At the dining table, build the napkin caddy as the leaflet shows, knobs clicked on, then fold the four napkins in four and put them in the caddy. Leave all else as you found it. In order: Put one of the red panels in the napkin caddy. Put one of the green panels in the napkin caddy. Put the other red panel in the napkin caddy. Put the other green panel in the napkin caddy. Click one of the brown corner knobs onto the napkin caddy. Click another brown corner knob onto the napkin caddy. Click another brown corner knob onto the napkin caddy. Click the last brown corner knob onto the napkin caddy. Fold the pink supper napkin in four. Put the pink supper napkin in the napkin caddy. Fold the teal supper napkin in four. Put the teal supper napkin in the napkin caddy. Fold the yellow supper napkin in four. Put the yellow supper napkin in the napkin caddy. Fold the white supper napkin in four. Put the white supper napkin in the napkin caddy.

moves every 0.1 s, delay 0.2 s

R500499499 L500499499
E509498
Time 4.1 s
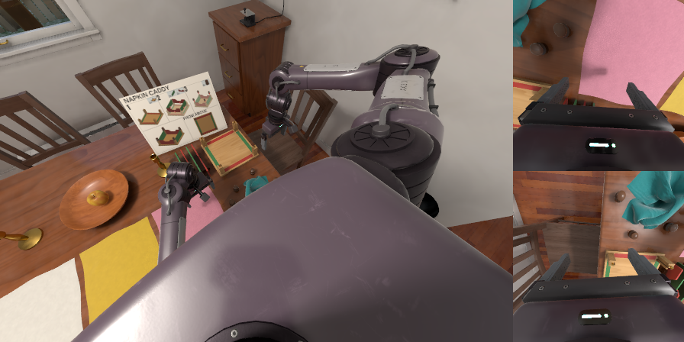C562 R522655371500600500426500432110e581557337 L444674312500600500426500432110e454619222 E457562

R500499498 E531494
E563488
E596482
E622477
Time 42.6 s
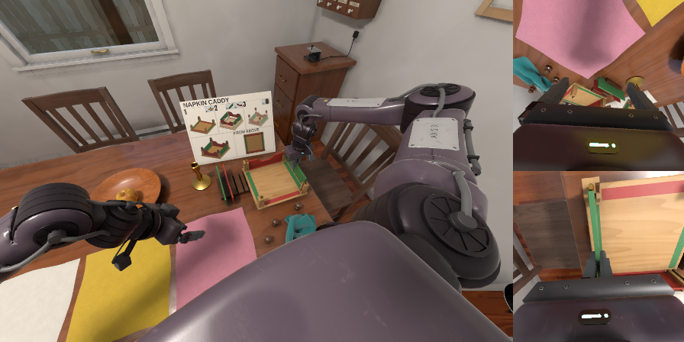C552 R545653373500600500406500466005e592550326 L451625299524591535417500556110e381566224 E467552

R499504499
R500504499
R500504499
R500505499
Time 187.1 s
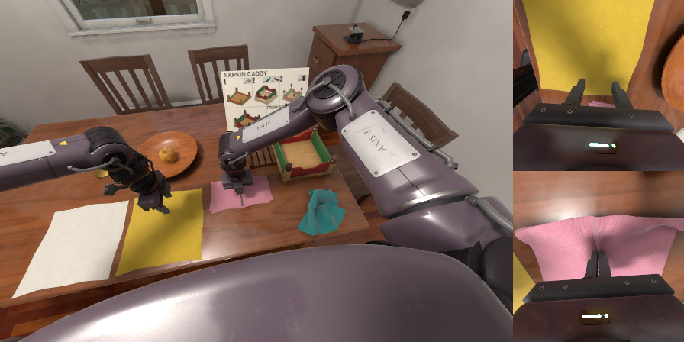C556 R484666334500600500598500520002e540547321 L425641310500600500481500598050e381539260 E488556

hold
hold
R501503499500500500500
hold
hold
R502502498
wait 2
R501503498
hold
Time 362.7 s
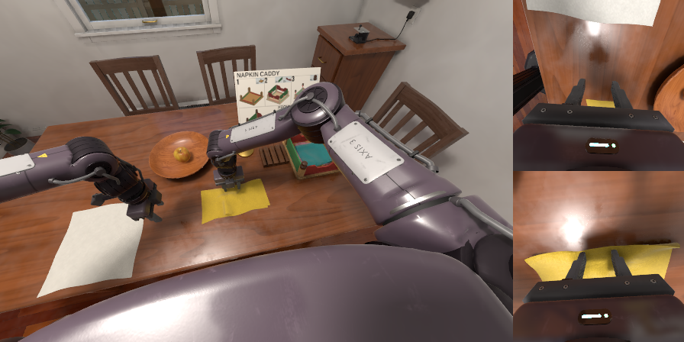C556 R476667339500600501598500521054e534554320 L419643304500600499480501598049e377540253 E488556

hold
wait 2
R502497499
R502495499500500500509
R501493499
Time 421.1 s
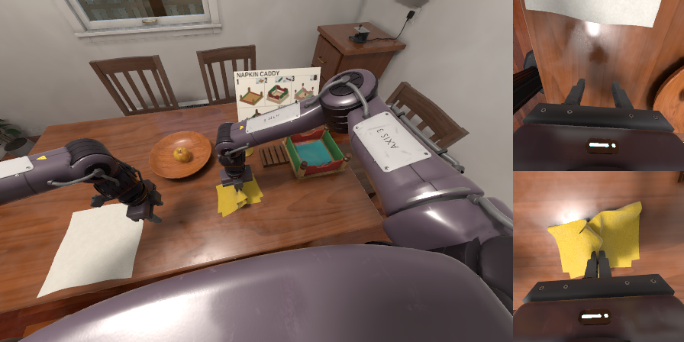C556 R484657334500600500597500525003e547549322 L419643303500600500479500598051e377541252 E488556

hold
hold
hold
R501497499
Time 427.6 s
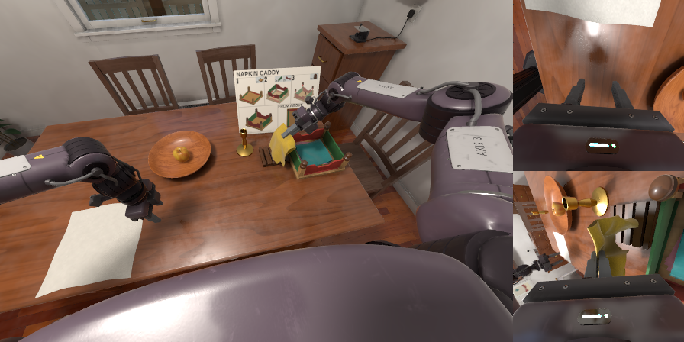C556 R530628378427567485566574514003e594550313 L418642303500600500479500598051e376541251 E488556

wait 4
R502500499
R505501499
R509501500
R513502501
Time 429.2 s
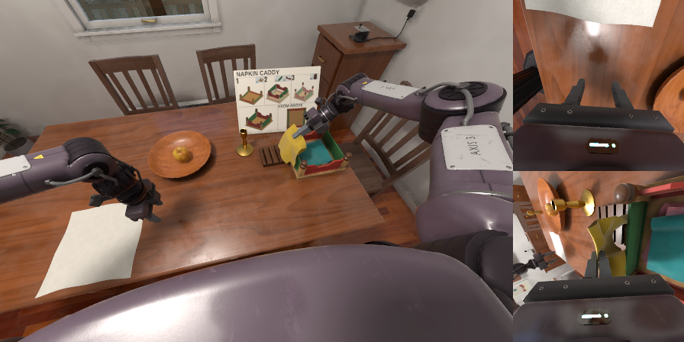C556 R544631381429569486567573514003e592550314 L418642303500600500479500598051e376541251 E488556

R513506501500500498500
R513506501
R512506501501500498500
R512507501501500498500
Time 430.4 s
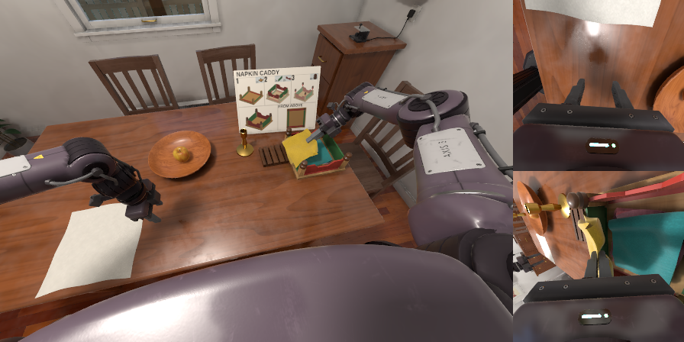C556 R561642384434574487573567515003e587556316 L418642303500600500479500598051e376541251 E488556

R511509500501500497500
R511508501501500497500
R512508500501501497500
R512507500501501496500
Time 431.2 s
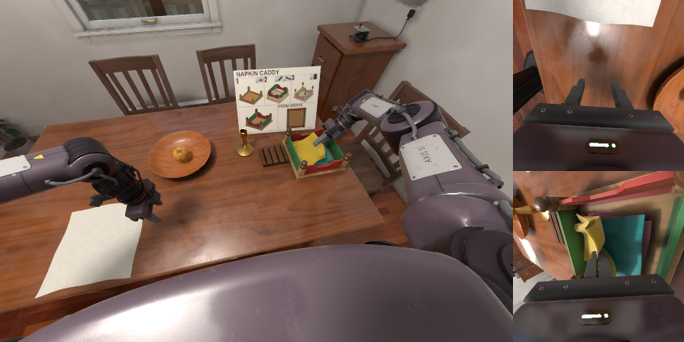C556 R571650386442581489579559516003e583563317 L418642303500600500479500598051e376541251 E488556

R512505500501500497500
R511504500501500497500
R509502499e497512498
R505500498500500499500e500507498
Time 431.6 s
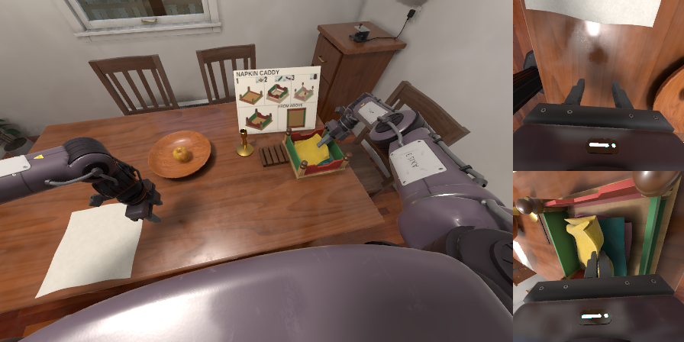C556 R577653388447584489582554517003e580569316 L418642303500600500479500598051e376541251 E488556

hold
hold
hold
hold
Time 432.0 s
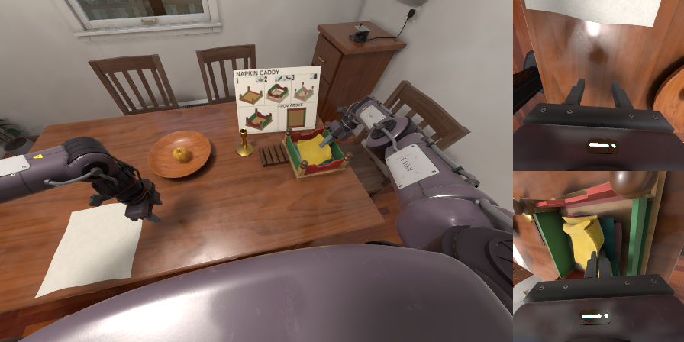C556 R579653388448585489583553517003e581570316 L418642303500600500479500598051e376540251 E488556

R499498497500500500523
hold
hold
hold
hold
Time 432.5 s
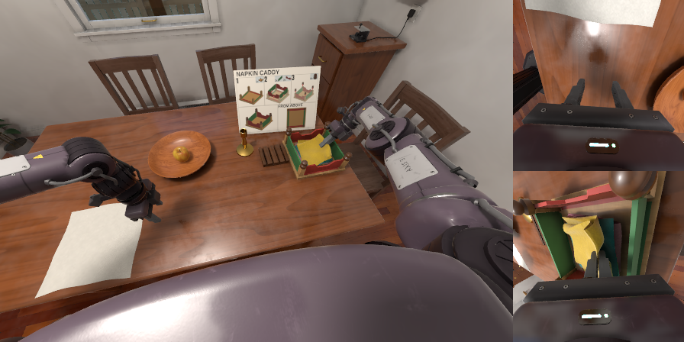C556 R580653388448585489583553517003e580571316 L418642303500600500479500598051e376540251 E488556

hold
hold
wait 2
R500496497
R501494497501500499500
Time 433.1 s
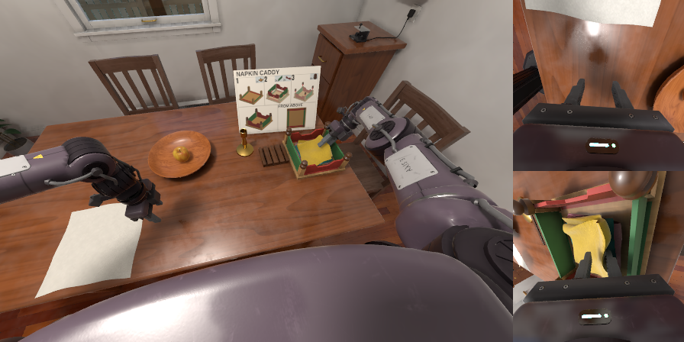C556 R579653388448585489583553517026e580571316 L418642303500600500479500598051e376540251 E488556

R502491497501500498500
R503487498501500497500
R505485498500500497500
R505485498500500497500
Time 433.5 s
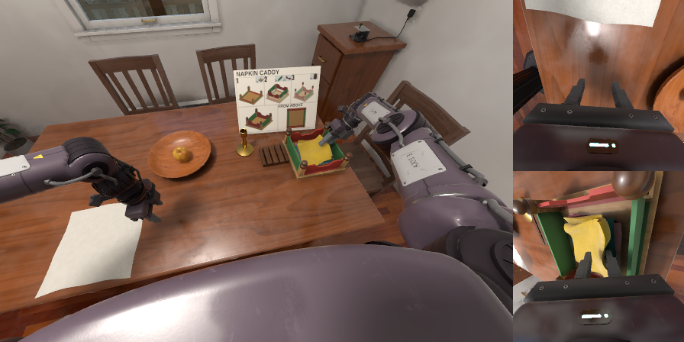C556 R581650388450586490584551517026e583564316 L418642303500600500479500598051e376540251 E488556

R504485498501500497500
R504484498501500497500e497491503
R504483498501500495500e492493504
R502482499502500492500e493487504
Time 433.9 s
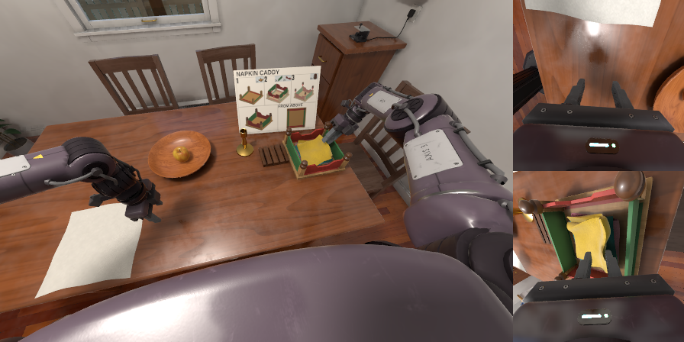C556 R583644389454588491587547518026e584557317 L418642303500600500479500598051e376540251 E488556

R502478499502500489500
R502476498502500487500
R502476498503500487500e499478500
R502479497502500488500e496486501
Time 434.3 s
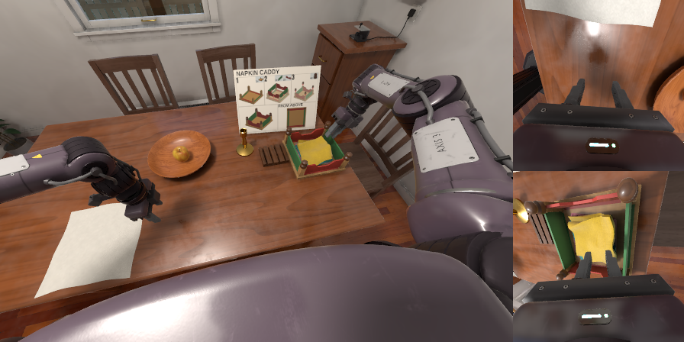C556 R584635389468595494593532519026e585546317 L418642303500600500479500598051e376540251 E488556

R501484497501500490500e496491502
R500490498501500494500e496496501
R500495498
R501498497500500499500
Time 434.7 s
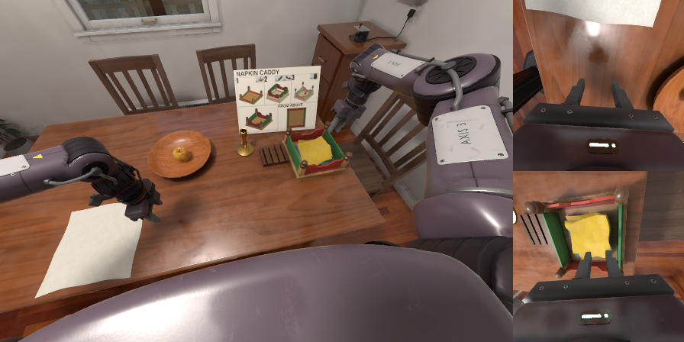C556 R585628389482598497596518520026e585541317 L418642303500600500479500598051e376540251 E488556

hold
R499499498
hold
B500506500
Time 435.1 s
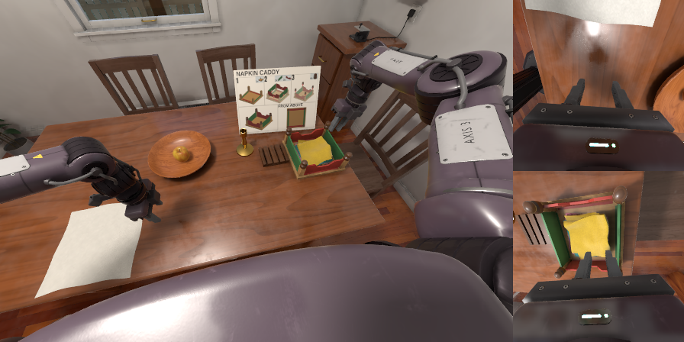C556 R585628389483599497597517520026e585540316 L418642303500600500479500598051e376540251 E488556

B500515500
B500526500
B499536500
B499545500
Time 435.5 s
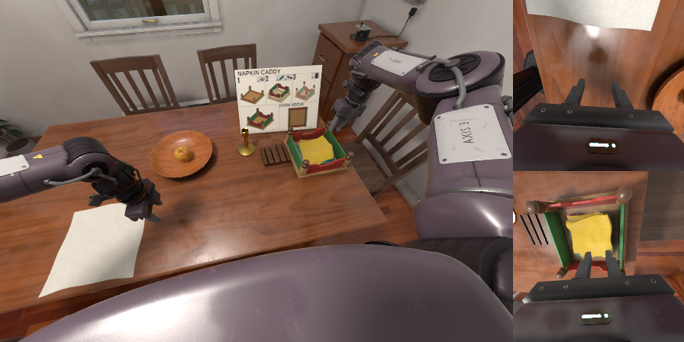C556 R584628389483598496596518520026e583540316 L417641303500600500480500598051e374540250 E488556

B499552500
B500557500
B500561500
B499563500
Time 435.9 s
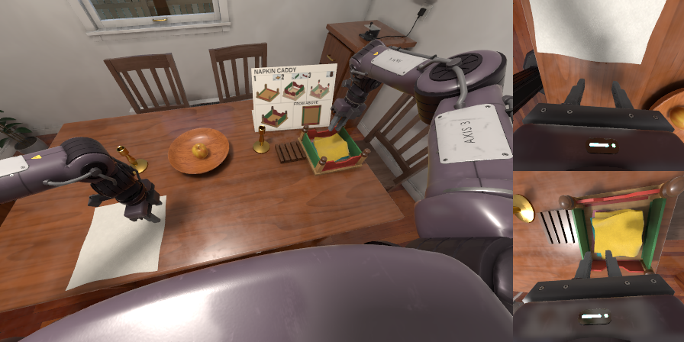C556 R585628389483598497596517520026e585540317 L418642303500600500479500598051e376540251 E488556

B499563500
B499561500
B499557500
B499551500
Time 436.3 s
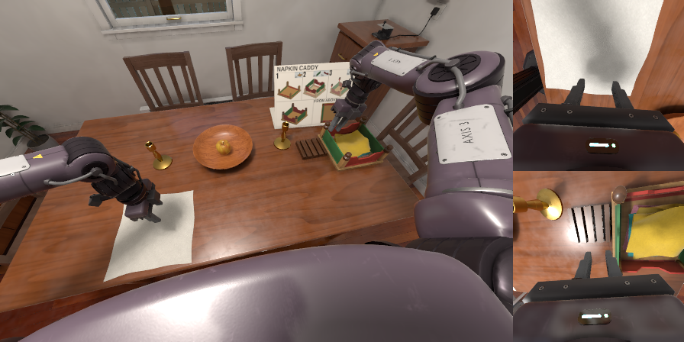C556 R585628389483599497597517520026e586540317 L419642303500600500479500598051e377540251 E488556

B500545500
B500537500
B500527500
B500516500
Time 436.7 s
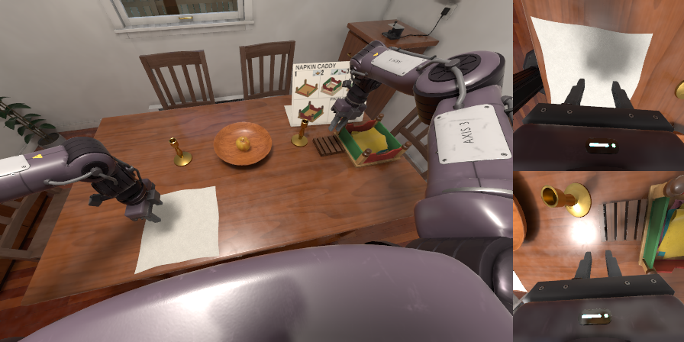C556 R585627389483599497597517520026e586541317 L419642303500600500479500598051e377540251 E488556

B500506500
hold
hold
hold
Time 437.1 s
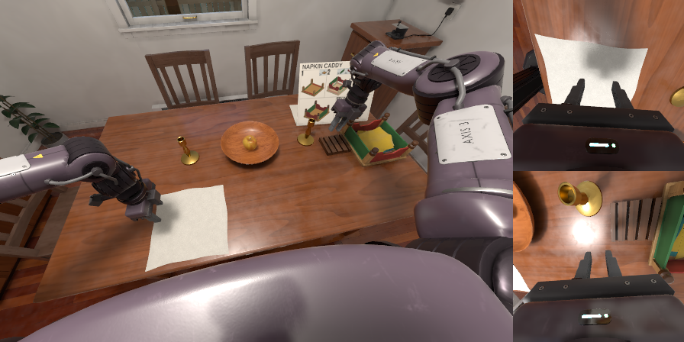C556 R585628389483599497597517520026e586541317 L419642303500600500479500598051e377540251 E488556

hold
hold
hold
hold
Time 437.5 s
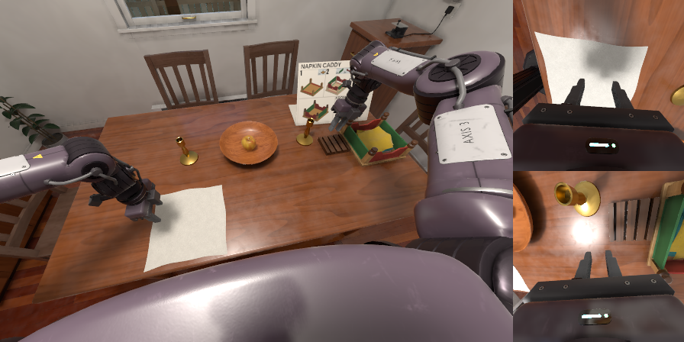C556 R585628389483598497597517520026e585540317 L418642303500600500479500598051e376540251 E488556

hold
R495500494500502500500
R488500488500504499505e512502495 L499500499
R479500480500506497500e522499489 L498501498
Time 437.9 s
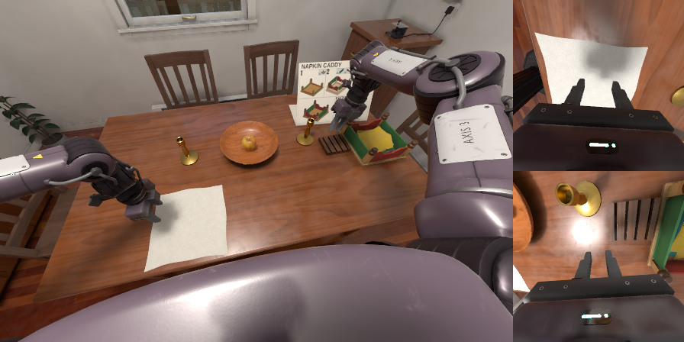C556 R584628388483598497597517519026e586540316 L418642303500600500479500598051e376540251 E488556

R471500472500509497509e526496485 L498502498
R465499469500511497500 L498502498
R463500468500511496510 L498501498
R462501467499511496500 L497502498
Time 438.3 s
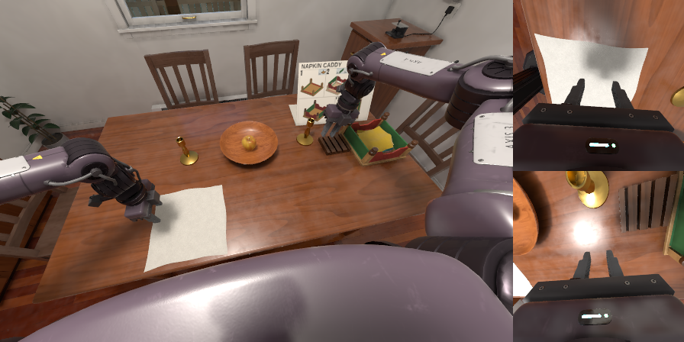C556 R572628378487599499599513506035e599539309 L418642303500600500480500598051e376541251 E488556

R462501468499512497504 L497502498
R463502468499512497500 L498502498500501500500
R463502467500512496504 L498502498
R463502468500512496500e490496507
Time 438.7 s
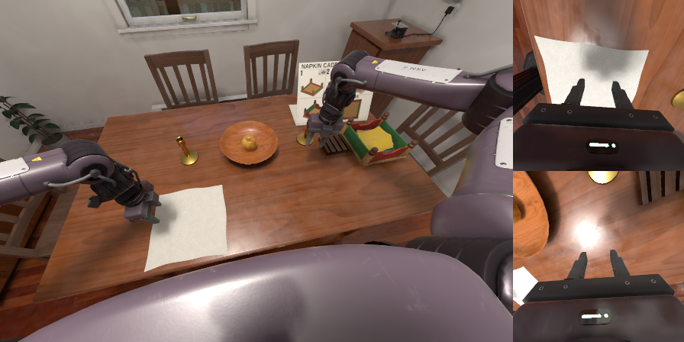C556 R556629365493600500599507488043e602539307 L417643302500600500480500598051e376541250 E488556

R462502469499512497503e482490511 L498501498
R462503470499513497500e479493513 L498502498e500505500
R462504471499514498500e480501513 L498502498
R462505473500515499500e477504514 L498502498
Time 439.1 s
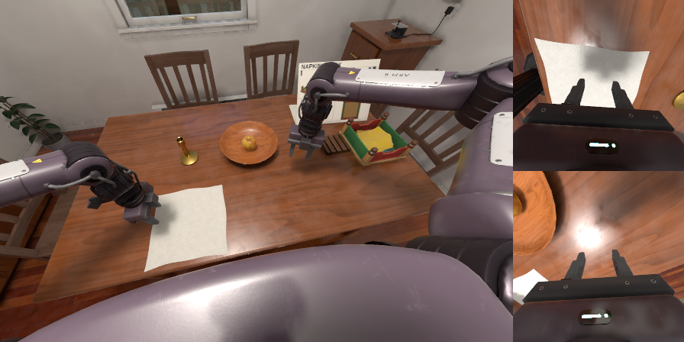C556 R539630351499600500595501470050e596537310 L416644302500600500480500598051e375542249 E488556

R463506474500516500500e475499513 L499502498
R462506475500517500500e472496513 L499502497
R461506476500517500500e471500513 L499502497
R461507476500516501500e470507512 L499502497
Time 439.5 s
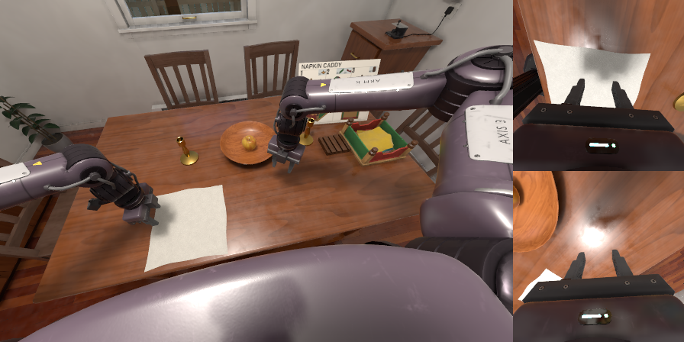C556 R522633340500600501585500448050e586537316 L415646301500600500480500598051e375543248 E488556

R462508476499516501500e468509511 L499502498
R462508476499517500500 L499501498
R461507477500517500500e462505509 L499501497
R462508476500517500500e459500506 L499502497
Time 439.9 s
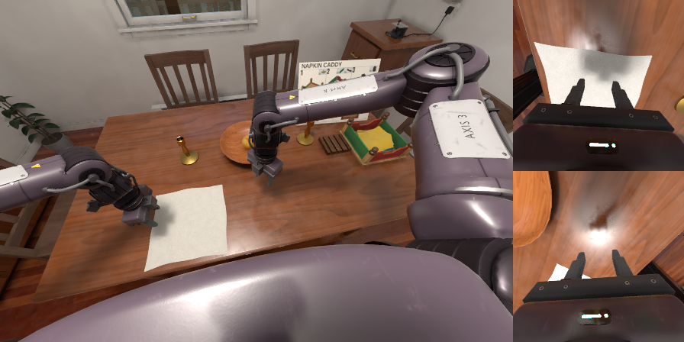C556 R504636330500600500569500428050e572539321 L414646301500600500480500598051e375543248 E488556

R462508476500517500500 L499502497e499505499
R462508476500516501500 L500502496e500508500
R462507477501516501500 L500502497e500506500
R463509478500517500500 L500502498
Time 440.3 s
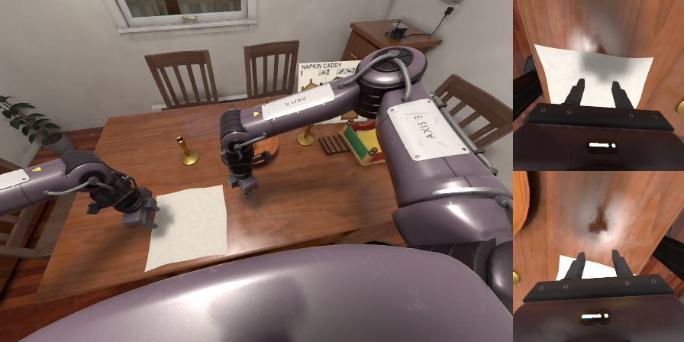C556 R487641320500600500549500413050e555542323 L414649300500600500480500598051e375546247 E488556

R464512478500516500500e458506494 L500502497
R466517481500513501500e461506492 L499505495
R470520484500511501500e466514491 L498507494e500502499
R480518489500507500500 L499506496e500505501
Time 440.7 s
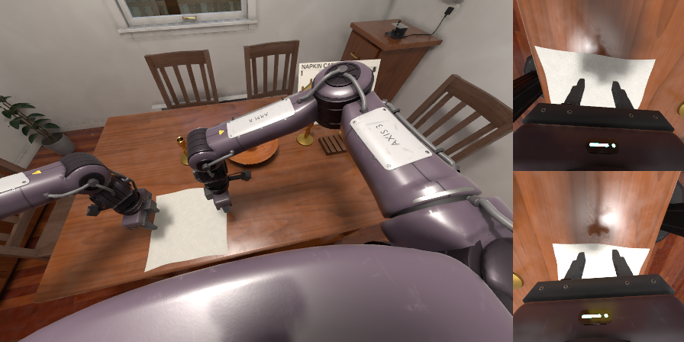C556 R470646311500600500527500404050e537547320 L413650299500600500480500598051e375547246 E488556

R489512494501504500500 L500504498e500502500
R496506497 Le500502501
hold
R501499500500500501500
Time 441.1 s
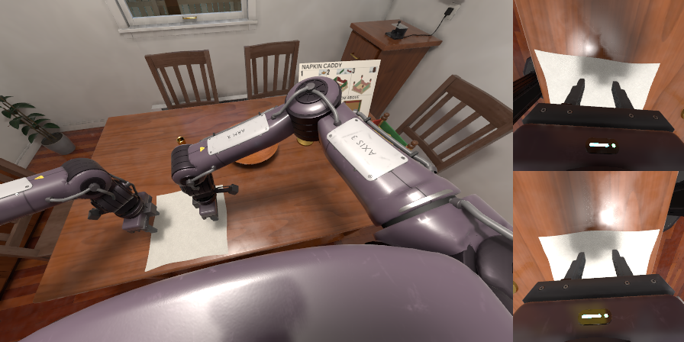C556 R464652307501600500520500402050e529551318 L413653297500600500480500598051e375548245 E488556

hold
hold
R501502499 L501502499
R501506499 L501506498
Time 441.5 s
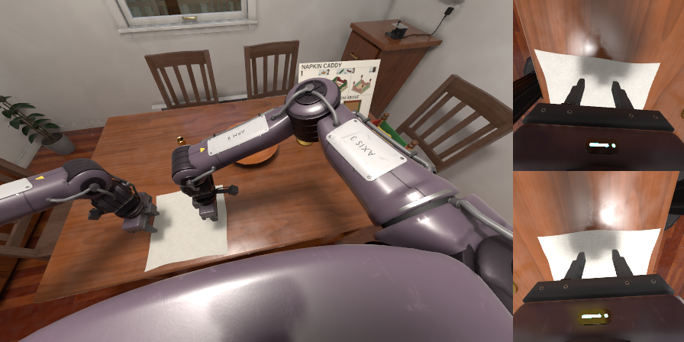C556 R464653308500600500520500402050e530551318 L413653298500600500480500598051e374548245 E488556

R501512498 L501512498
R501516498 L501516498
R501519498 L501519497
R501518498 L501518497e502511504
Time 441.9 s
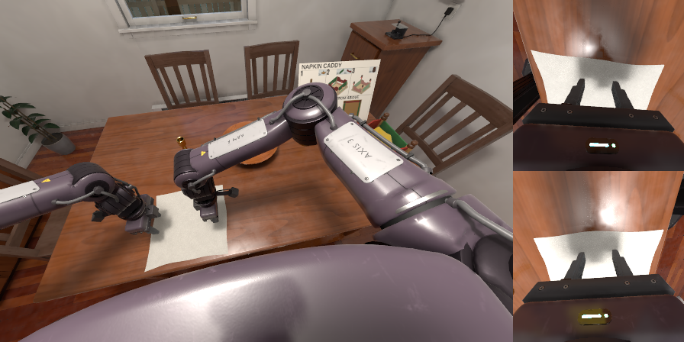C556 R464658307500600500520500402050e529554318 L413658297500600500480500598051e375550246 E488556

R501513499 L501513498e501511502
R501508499 L501508498e502505504
R501503499 Le501503502
R501500499
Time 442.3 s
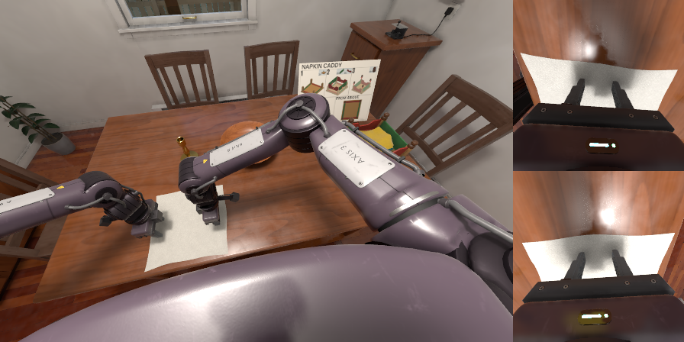C556 R464664307500600500520500402050e528558317 L413664296500600500480500598051e375553247 E488556

hold
hold
hold
R501500500499500500500 L501500500
R501501500 L501501500
